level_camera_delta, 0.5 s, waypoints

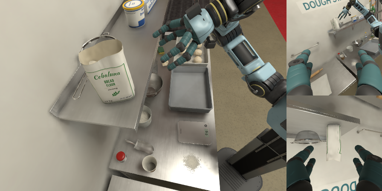R 23 260 358, -87 48 -11, 13 0 -99, 100, tips 18 -58 131, 19 58 131, -19 58 131, -19 -58 131. L 523 377 -241, -81 12 58, 58 36 73, 112, tips 19 66 131, 19 -66 131, -19 -66 131, -19 66 131. Camera 1050, -11 79 60, 99 14 0

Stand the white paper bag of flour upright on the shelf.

R501499501500500500501i500501500m500500500r500500500 L500500500500500500500
